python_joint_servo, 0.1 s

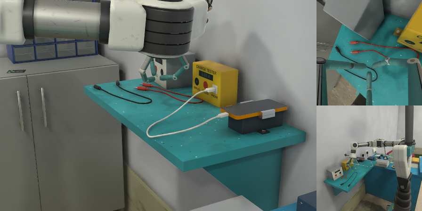R joints 90 17 -83 80 -84 75 -36, 551 156 40, -5 39 -92, 11 -91 -40, 18, tips 0 -15 168, 14 7 167, -13 8 167. Torso joints 273. Camera 190 -1012 375, 29 91 -31, 95 -31 -1
arm.servo_j([1.564, 0.296, -1.448, 1.398, -1.460, 1.309, -0.626])
arm.gripper.move(0.018)
arm.move_thumb(0.000, -0.015, 0.168)
arm.move_index(0.014, 0.007, 0.167)
arm.move_middle(-0.013, 0.008, 0.167)
torso.move(0.273)

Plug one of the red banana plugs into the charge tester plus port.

arm.servo_j([1.573, 0.205, -1.463, 1.285, -1.434, 1.385, -0.842])
arm.gripper.move(0.019)
arm.move_index(0.014, 0.008, 0.168)
